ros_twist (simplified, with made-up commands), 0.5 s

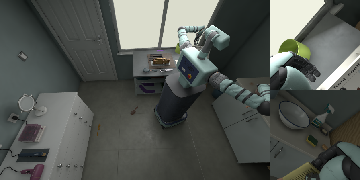R 406 -463 1077, 2 1 -100, 76 -65 0, 0, tips 12 34 104, 17 45 105, 3 46 105. L 456 493 1052, -15 -46 -87, -27 -83 49, 30, tips 12 -18 105, 17 -60 105, 3 -61 105. Base. Camera -766 -550 1996, 16 54 -82, 94 -33 -4

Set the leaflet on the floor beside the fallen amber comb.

right_twist: {linear: {x: 0.000, y: 0.000, z: 0.000}, angular: {x: 0.00, y: 0.00, z: 0.00}}
right_gripper: {position: 0.000}
right_thumb: {thumb_x: 0.000, thumb_y: 0.000, thumb_z: 0.000}
right_index: {index_x: 0.001, index_y: 0.002, index_z: 0.003}
right_middle: {middle_x: 0.000, middle_y: 0.000, middle_z: 0.000}
left_twist: {linear: {x: -0.009, y: -0.035, z: -0.062}, angular: {x: 0.00, y: 0.00, z: 0.00}}
left_gripper: {position: 0.030}
left_thumb: {thumb_x: 0.000, thumb_y: 0.000, thumb_z: 0.000}
left_index: {index_x: 0.000, index_y: 0.000, index_z: 0.000}
left_middle: {middle_x: 0.000, middle_y: 0.000, middle_z: 0.000}
cmd_vel: {linear: {x: 0.000, y: 0.000}, angular: {z: 0.000}}
